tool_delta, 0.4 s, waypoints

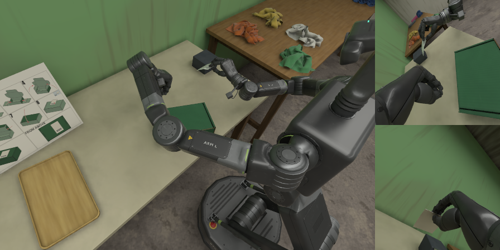R 190 675 895, -61 44 66, -29 -90 33, 0, tips 15 40 123, 24 50 125, 7 52 124, -10 43 55, -22 42 50. L -40 705 717, -1 100 0, -72 0 -69, 0, tips 15 -41 124, 21 -51 125, 4 -50 125, -12 -51 122, -28 -90 109. Base. Camera 1644, 8 79 61, 100 -10 0

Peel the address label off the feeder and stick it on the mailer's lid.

R584484473502489505500t501508497i499495498m500497498r500500500l500500500 L500500500t500497499i499503499m500500500l500500500 B500500500
